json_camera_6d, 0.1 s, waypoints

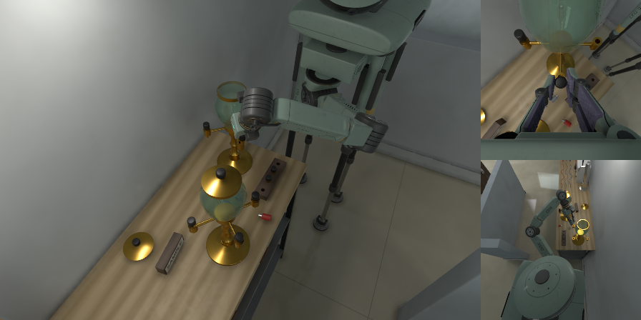R 6 -81 942, -13 17 98, 96 -23 17, 20. Base. Camera 922, -1 -65 -76
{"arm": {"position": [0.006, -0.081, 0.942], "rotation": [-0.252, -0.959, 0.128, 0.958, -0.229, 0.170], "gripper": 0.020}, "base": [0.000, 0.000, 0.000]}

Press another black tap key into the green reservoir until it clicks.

{"arm": {"position": [0.004, -0.086, 0.946], "rotation": [-0.252, -0.959, 0.128, 0.958, -0.229, 0.170], "gripper": 0.012}, "base": [0.001, 0.000, 0.000]}
